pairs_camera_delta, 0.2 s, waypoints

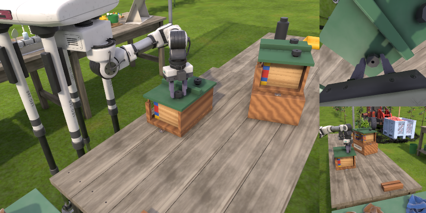R 77 -55 1022, 5 85 53, 94 -21 25, 43. Base. Camera 672, -5 -85 -53

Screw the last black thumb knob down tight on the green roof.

position x=+0 y=+0 z=+0 rotation rx=-1.2 ry=-19.3 rz=-12.4 | base forward=+0 left=+0 turn_left=+0.0
